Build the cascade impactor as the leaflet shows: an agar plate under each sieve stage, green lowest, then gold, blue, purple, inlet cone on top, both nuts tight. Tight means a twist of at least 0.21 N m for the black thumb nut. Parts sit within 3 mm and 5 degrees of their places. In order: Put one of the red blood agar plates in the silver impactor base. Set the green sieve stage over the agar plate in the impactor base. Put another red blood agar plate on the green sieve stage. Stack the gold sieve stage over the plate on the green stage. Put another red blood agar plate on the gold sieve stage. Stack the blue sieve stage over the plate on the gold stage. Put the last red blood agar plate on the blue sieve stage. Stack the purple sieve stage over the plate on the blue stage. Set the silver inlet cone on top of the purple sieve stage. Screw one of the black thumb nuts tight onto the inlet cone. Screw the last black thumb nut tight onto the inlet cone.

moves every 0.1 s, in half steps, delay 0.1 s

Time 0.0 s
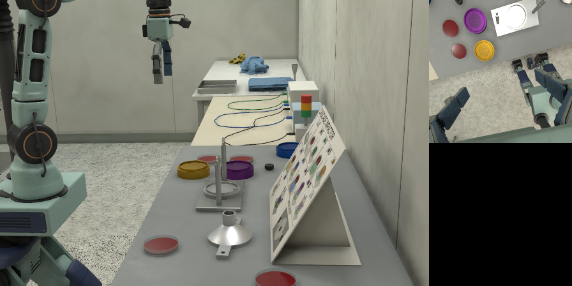C517 R459566643499600499488499401138e388503591

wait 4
Re507500492
hold
hold
Re505500493
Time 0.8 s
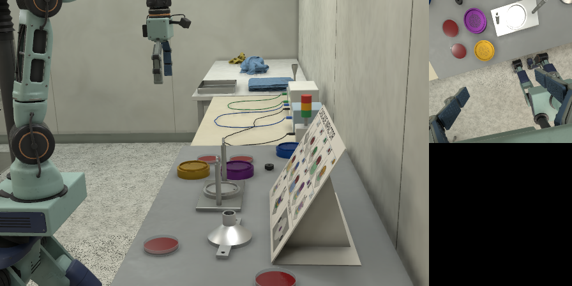C517 R459566643499600499488499401138e389503590

hold
hold
hold
hold
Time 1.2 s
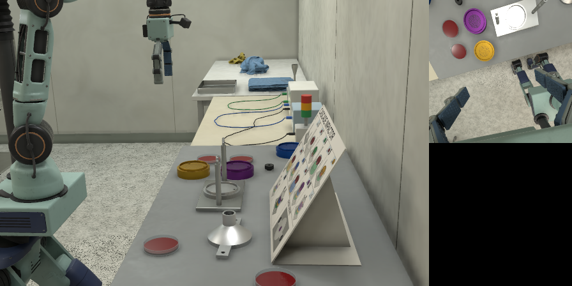C517 R459566643499600500488499401138e390503589

R500500500 B505505500
B513512500
B521519500
B527525501
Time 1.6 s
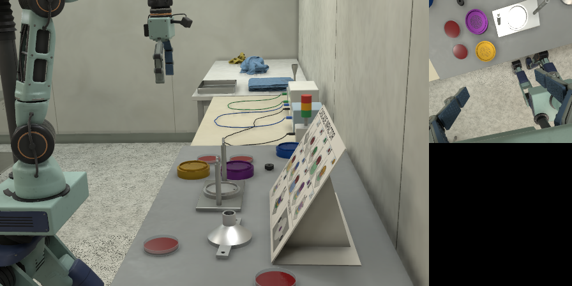C517 R463566646500600500488500401138e395503593

B532529501
B534531501
B534532500
B533531500
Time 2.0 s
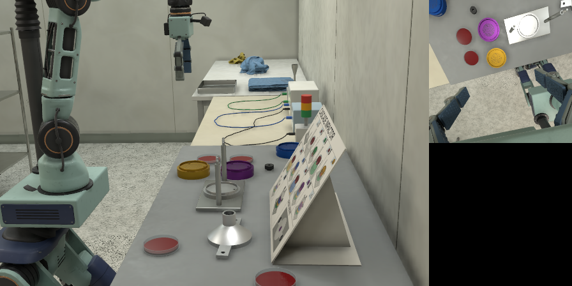C517 R476566656499600500489500401138e407503602

B529527500
B523522501
B515514501
B508507500
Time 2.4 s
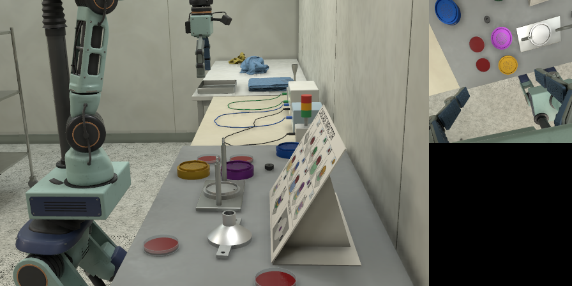C517 R491566667499600499489499401138e423503614

hold
hold
hold
hold
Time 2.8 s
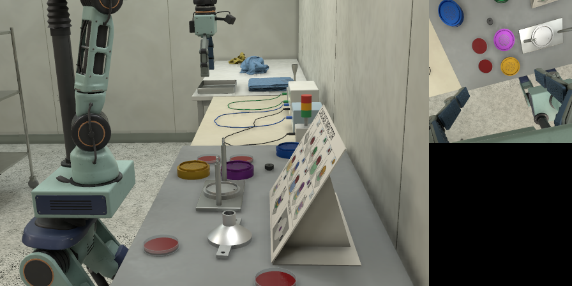C517 R492566668499600500489499401138e423503614

R501514506500498500485
R499528512500494500500
R498548521500488500500
R499564528500482500500
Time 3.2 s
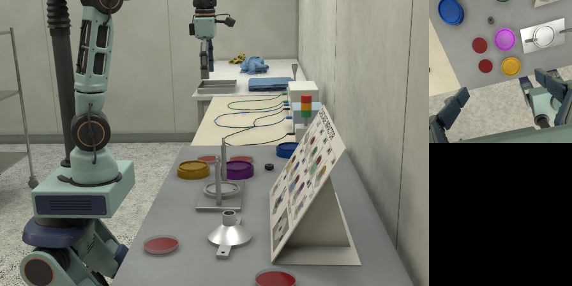C517 R492570670499600499492499400138e424503614

R498580535500476500500
R497588538502470499500
R498592539502468499500
R498594539502466499500
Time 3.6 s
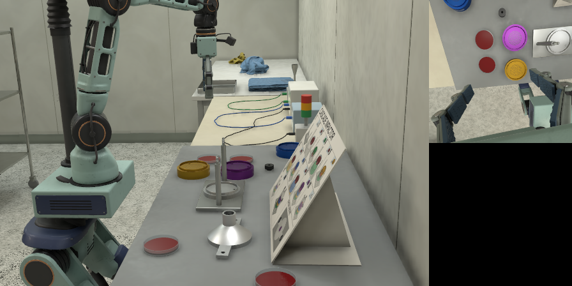C517 R491588677499600499512499401123e431505617

R498596539502464499500
R497592538502466499500
R496592536502468499500
R497594533501470497500
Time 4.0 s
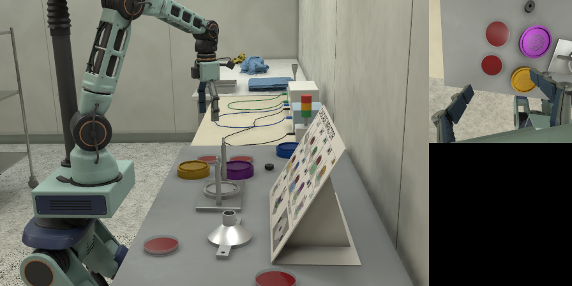C517 R491609686499600499537500407123e441509623

R499584525501476497500
R499576521502480499500
R500562513502486499500
R499550507502492499500
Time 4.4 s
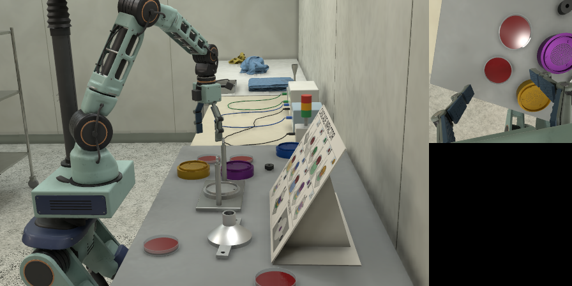C517 R490626691499600499552500415123e448513627

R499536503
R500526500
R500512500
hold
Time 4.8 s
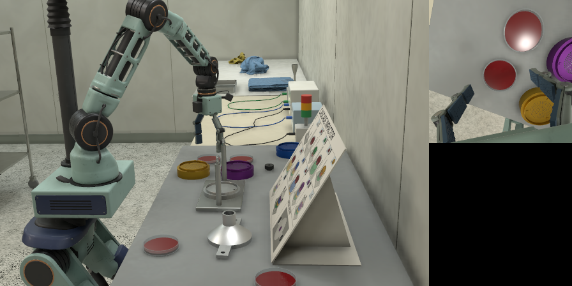C517 R490635692500600500555500417123e451516629

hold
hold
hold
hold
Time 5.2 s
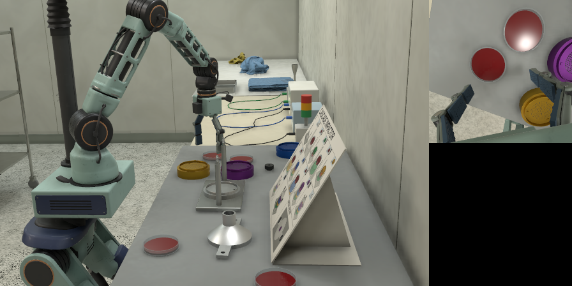C517 R490635692500600500555500417123e451516629

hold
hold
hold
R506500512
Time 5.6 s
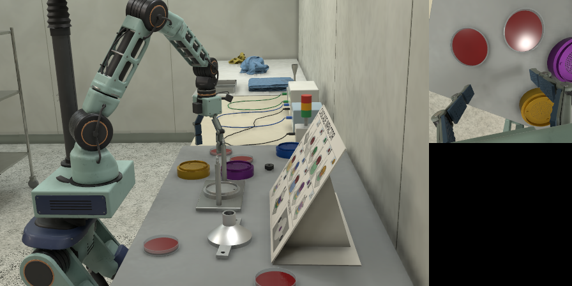C517 R490635692500600500555500417123e451516629

R513500525
R518502540
R525500552
R528500560
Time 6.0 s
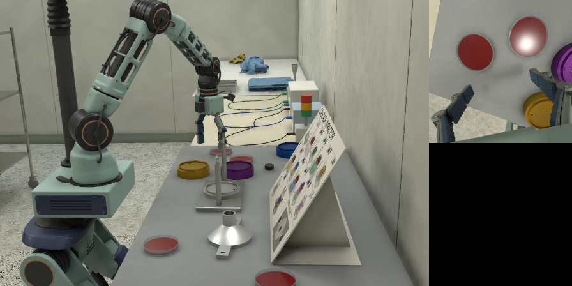C517 R493635697500600500555500417123e454518632

R528500558
R524500551
R520500539
R515500528
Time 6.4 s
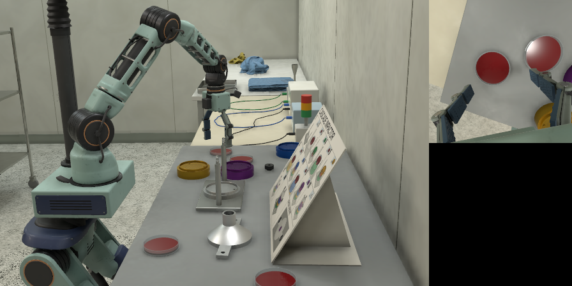C517 R499635710500600499555500417123e460527642

R510500520
R504500512
hold
hold
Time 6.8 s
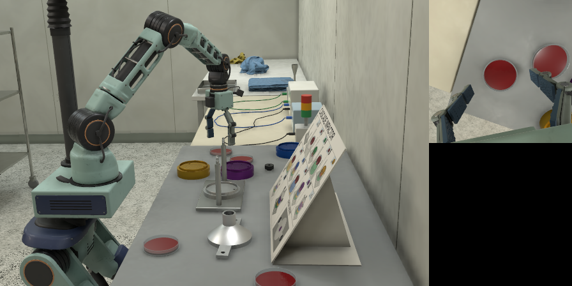C517 R501635714500600500555500417123e461529644

hold
R500508500500500500480
R500518500
R500528500
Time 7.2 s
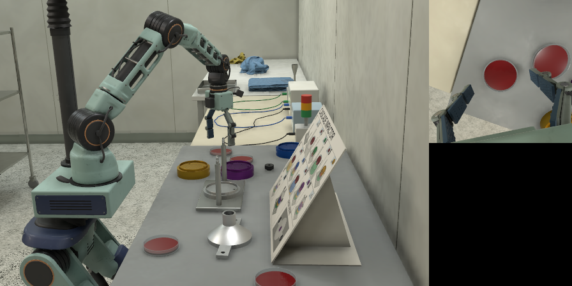C517 R501637714500600500555500417116e462529644

R500528500
R500524500
R501516502
R500508500
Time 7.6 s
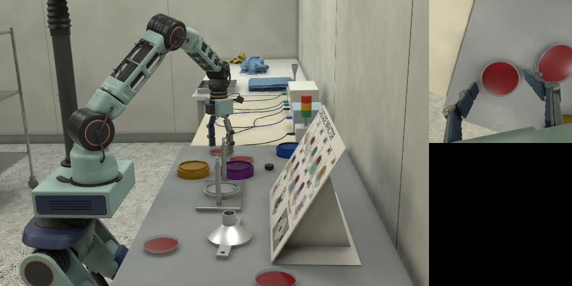C517 R501642714500600500555500417103e463531645

R500502500
hold
hold
R500500500500500500478
hold
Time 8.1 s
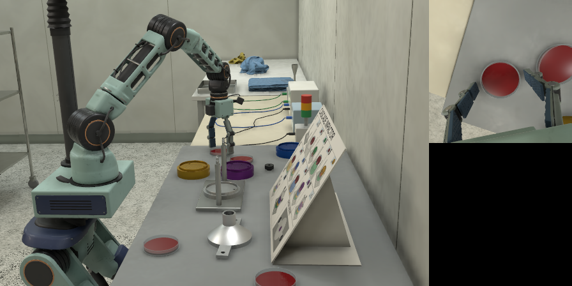C517 R501642714500600500555500417103e463531645

hold
hold
hold
hold
R500500500500500500492
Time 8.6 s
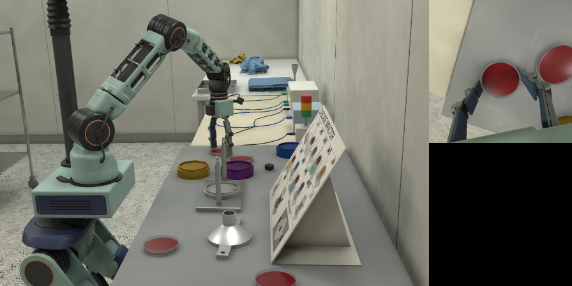C517 R501642714500600500555500417086e463531645

hold
hold
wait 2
Re512504489
Re527510477
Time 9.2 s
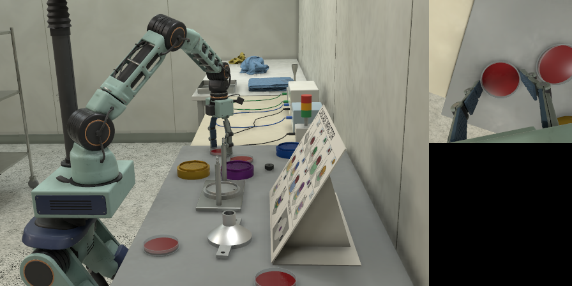C517 R501642714500600500555500417086e464531644

Re534516474
Re535520473
R500502500e535522473
Re535524473
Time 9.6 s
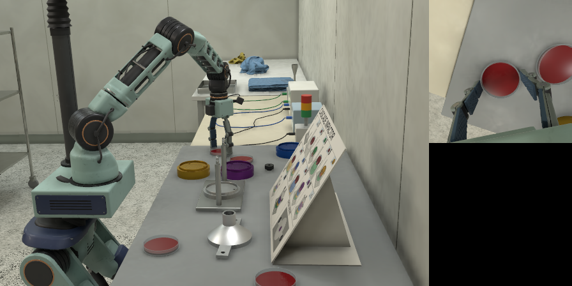C517 R501642714500600500555500417086e471535639

Re535528473
R501496497e528524476
R500482496e511506481
R495464489e494484480
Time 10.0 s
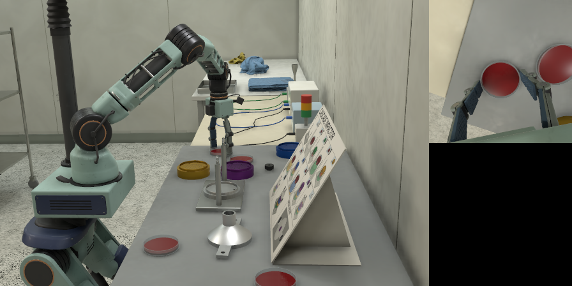C517 R501642713500600500555500417086e477539634

R486448473e484464468
R481438454500498500500
R472436433500494500500
R468440420498494501500
